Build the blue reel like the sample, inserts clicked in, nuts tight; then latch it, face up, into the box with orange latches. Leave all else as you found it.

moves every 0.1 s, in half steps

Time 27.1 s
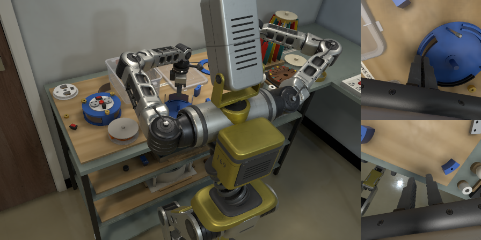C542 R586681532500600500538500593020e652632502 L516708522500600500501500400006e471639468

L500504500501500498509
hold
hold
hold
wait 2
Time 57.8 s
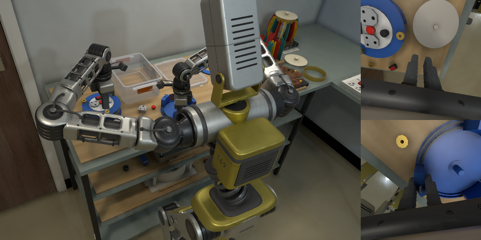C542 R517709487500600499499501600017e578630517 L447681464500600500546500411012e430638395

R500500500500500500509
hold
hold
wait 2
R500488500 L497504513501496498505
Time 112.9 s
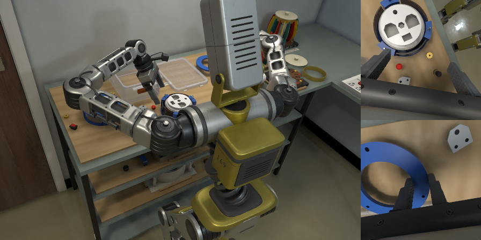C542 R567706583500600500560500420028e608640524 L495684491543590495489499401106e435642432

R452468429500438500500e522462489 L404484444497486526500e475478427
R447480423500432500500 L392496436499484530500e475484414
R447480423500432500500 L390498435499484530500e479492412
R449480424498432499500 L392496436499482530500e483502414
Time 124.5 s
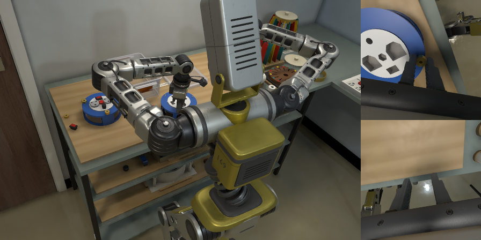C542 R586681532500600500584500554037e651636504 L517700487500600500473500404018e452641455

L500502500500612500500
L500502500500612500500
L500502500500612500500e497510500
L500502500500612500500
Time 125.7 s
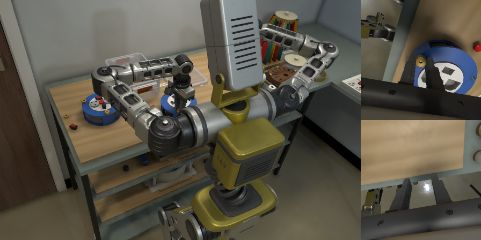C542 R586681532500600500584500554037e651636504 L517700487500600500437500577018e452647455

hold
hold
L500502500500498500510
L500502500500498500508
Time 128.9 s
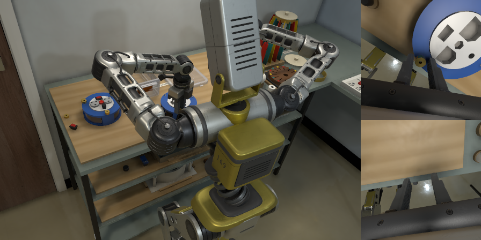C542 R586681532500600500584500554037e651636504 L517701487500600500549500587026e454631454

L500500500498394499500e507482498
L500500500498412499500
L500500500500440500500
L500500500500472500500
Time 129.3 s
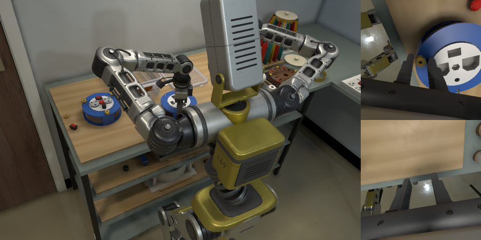C542 R586681532500600500584500554037e651636504 L516701487500600500495500600026e455628453

L500500500500494500500
hold
hold
L500500500500500500474
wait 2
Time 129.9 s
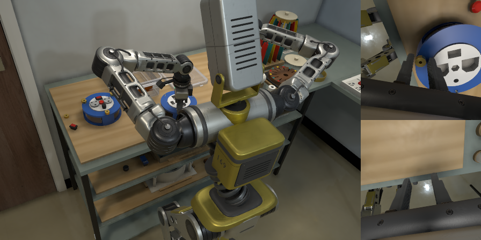C542 R586681532500600500584500554037e651636504 L516701487500600500495500600026e455627453

hold
hold
hold
L500500500500516500500
L500500500500544500500
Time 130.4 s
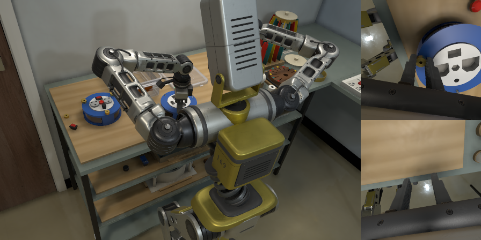C542 R586681532500600500584500554037e651636504 L516701487500600500499500600018e455628453

L500500500500572500500
L500500500500596500500e497512503
L500500500500610500500
L500500500500614500500
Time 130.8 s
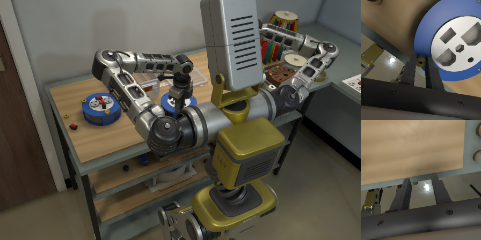C542 R586681532500600500584500554037e651636504 L517701487500600500560500580018e454631454

L500500500501616498500
L500500500501616498500e494516501
L500500500500616500500
L500500500500616500500
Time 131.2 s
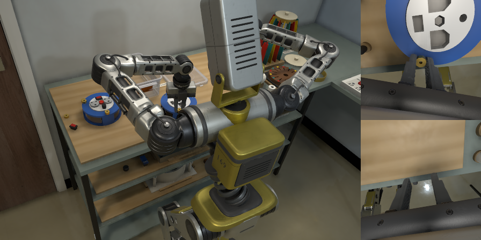C542 R586681532500600500584500554037e651636504 L517701487500600500600500507018e453635454

L500500500500616500500e496516502
L500500500500614500500
L500500500500614500500e499510502
L500500500500616500500
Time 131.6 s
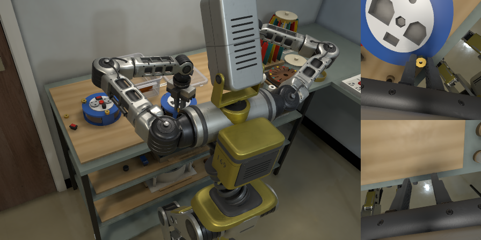C542 R586681532500600500584500554037e651636504 L517701487500600500572500430018e453638455

L500500500501616498500
L500500500501616498500e496512499
L500500500500616500500
L500500500500616500500
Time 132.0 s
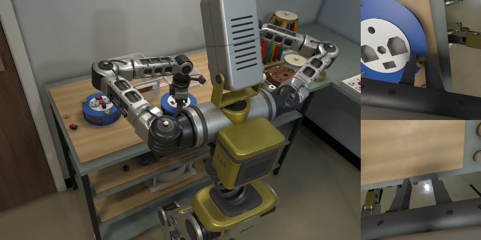C542 R586681532500600500584500554037e651636504 L517701487500600499495500400018e452641455

L500500500500616500500e497510500
L500500500500616500500
L500502500501616498500
L500502500501616498500e502506501
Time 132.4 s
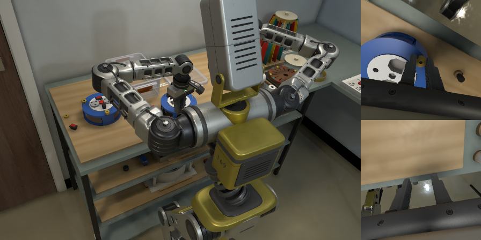C542 R586681532500600500584500554037e651636504 L517701487500600499421500438018e452644455

L500502500501614498500
L500502500501614498500
L500502500501616498500
L502502501501616498500e502506501
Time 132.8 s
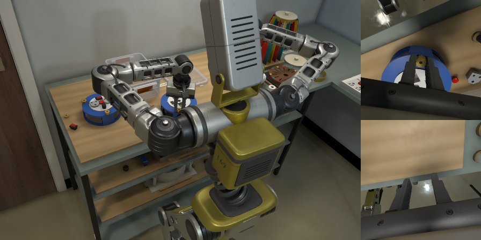C542 R586681532500600500584500554037e651636504 L516701487500600500402500518018e452645455

L502502501500606500500
L502502501500588500500
L500502500501560498500
L500502500501528498500
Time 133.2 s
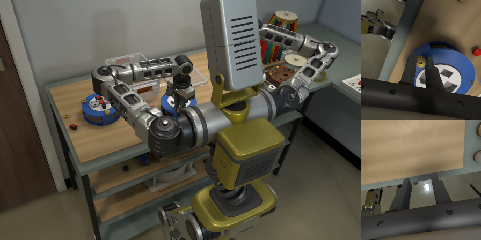C542 R586681532500600500584500554037e651636504 L516701487500600500432500573018e452646455

hold
hold
L502500501500498500510
L502500501500498500508
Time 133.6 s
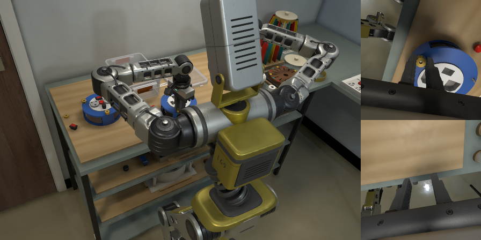C542 R586681532500600500584500554037e651636504 L516701487500600500435500576020e452647455

hold
hold
L500500500500496500500
L500500500500472500500
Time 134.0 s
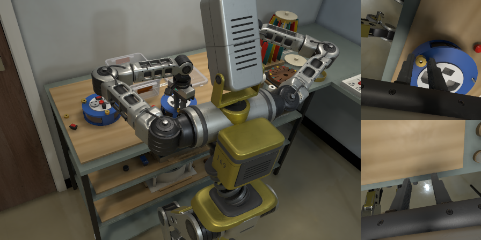C542 R586681532500600500584500554037e651636504 L517701487500600500433500575026e452647455

L500500500500442500500
L500500500500414500500e498492499
L500500500500394500500
L498500499500386500500e501488498
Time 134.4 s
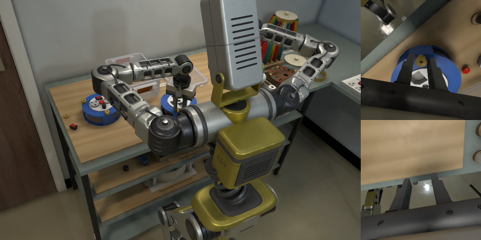C542 R586681532500600500584500554037e651635504 L517701487500600500403500526026e452645455

L498502499500384500500
L500500500498384499500
L500500500498384499500e503488500
L500500500499384502500
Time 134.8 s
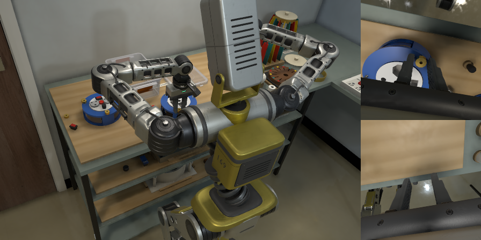C542 R586681532500600500584500554037e651636504 L517701487501600500417501444026e452643455

L500500500499384502500
L502500501500382500500
L500500500500382500500e501486498
L500500500500384500500
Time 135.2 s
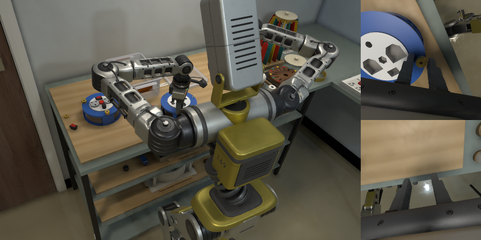C542 R586681532500600500584500554037e651636504 L517701487500600500489500401026e452641455

L500500500500384500500
L500500500500384500500e500486497
L500500500500384500500
L501500498498384499500
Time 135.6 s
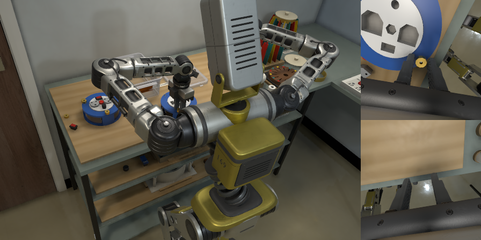C542 R586681532500600500584500554037e651635504 L516701487500600500567500426026e452638455

L501500498498384499500e504484498
L500500500500384500500
L499500502499384502500
L500498500498384499500e504484498
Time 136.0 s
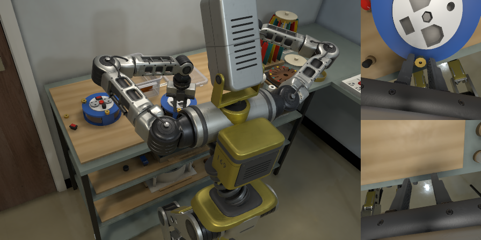C542 R586681532500600500584500554037e651636504 L517701487500600500600500502026e453635454

L500500500500384500500
L500500500500384500500
L500500500500384500500e507480498
L498500499500382500500
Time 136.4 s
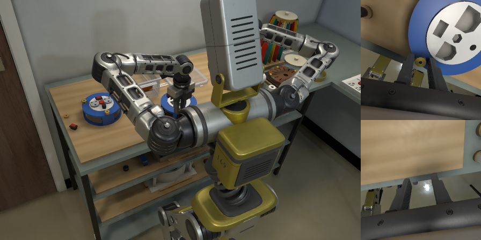C542 R586681532500600500584500554037e651636504 L517701487500600500564500577026e454632454

L500500500500386500500
L500500500498402499500
L500500500500424500500
L500500500500458500500e504488498
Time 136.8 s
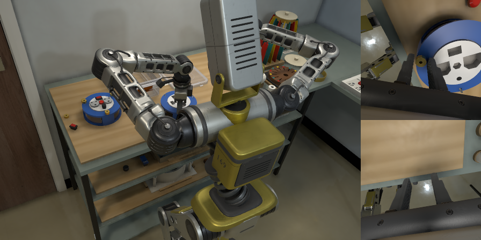C542 R586681532500600500584500554037e651636504 L517701487500600500497500600026e455629453

L500500500500486500500
hold
hold
L500500500500500500474
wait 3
